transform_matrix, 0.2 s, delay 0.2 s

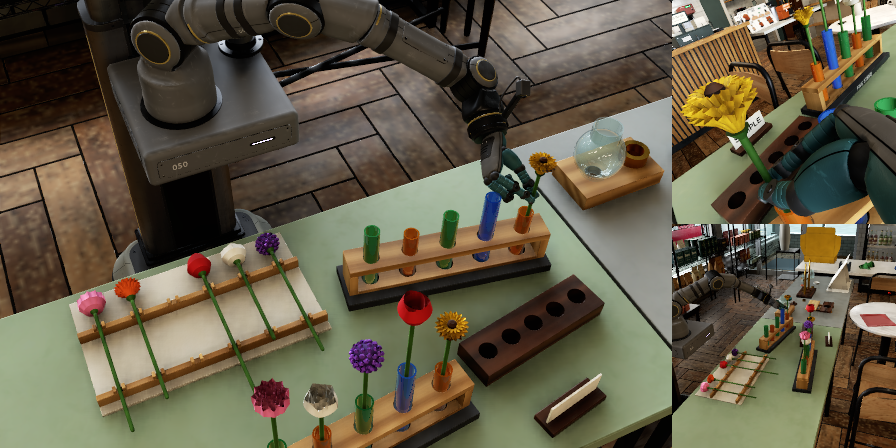R 550 429 148, 75 47 -47, 50 -86 -7, 0, tips 12 30 105, 14 44 106, 5 36 57. Base. Camera 1240 -207 1102, -60 26 -75, 40 92 0
matrix: 0.435 0.497 0.751 0.550 0.179 -0.865 0.469 0.429 0.882 -0.070 -0.465 0.148; gripper: 0.000; thumb: 0.012 0.030 0.105; index: 0.014 0.044 0.106; middle: 0.005 0.036 0.057
base: 0.000 0.000 0.000

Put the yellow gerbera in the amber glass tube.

matrix: 0.436 0.497 0.750 0.550 0.179 -0.865 0.469 0.428 0.882 -0.070 -0.466 0.144; thumb: 0.014 0.038 0.103; index: 0.015 0.040 0.104; middle: 0.005 0.036 0.058
